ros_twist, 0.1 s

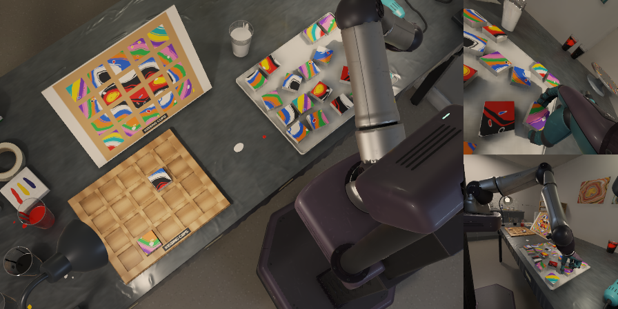R 469 -302 23, -1 0 -100, 98 18 0, 57, tips 15 10 125, 24 83 125, 7 83 125, -10 40 66, -21 39 59. Base. Camera -64 463 1448, 29 -17 -94, -51 -86 0

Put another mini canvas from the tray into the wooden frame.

twist: {linear: {x: 0.000, y: 0.000, z: 0.000}, angular: {x: 0.00, y: 0.00, z: 0.00}}
gripper: {position: 0.052}
thumb: {thumb_x: -0.002, thumb_y: 0.056, thumb_z: 0.000}
index: {index_x: 0.000, index_y: -0.048, index_z: 0.000}
middle: {middle_x: 0.000, middle_y: -0.049, middle_z: 0.000}
ring: {ring_x: 0.000, ring_y: 0.000, ring_z: 0.000}
little: {little_x: 0.000, little_y: 0.000, little_z: 0.000}
cmd_vel: {linear: {x: 0.000, y: 0.000}, angular: {z: 0.00}}
